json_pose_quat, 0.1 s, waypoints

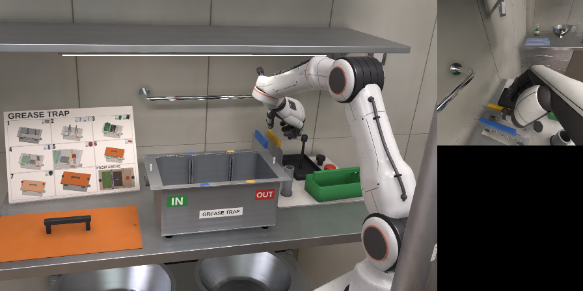R 778 -321 211, 62 -20 -76, -34 -94 -3, 28, tips 22 42 176, 30 91 178, 6 92 178, -18 92 173, -39 95 155. Base. Camera -352 786 761, 74 -55 -38, -58 -81 5
{"arm": {"position": [0.778, -0.321, 0.211], "rotation": [0.046, 0.923, -0.168, 0.344], "gripper": 0.028, "thumb": [0.022, 0.042, 0.176], "index": [0.030, 0.091, 0.178], "middle": [0.006, 0.092, 0.178], "ring": [-0.018, 0.092, 0.173], "little": [-0.039, 0.095, 0.155]}, "base": [0.000, 0.000, 0.000]}

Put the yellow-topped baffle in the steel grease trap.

{"arm": {"position": [0.794, -0.325, 0.208], "rotation": [0.032, 0.930, -0.162, 0.328], "thumb": [0.021, 0.041, 0.177], "index": [0.030, 0.091, 0.177], "middle": [0.006, 0.091, 0.178], "ring": [-0.018, 0.093, 0.173]}}
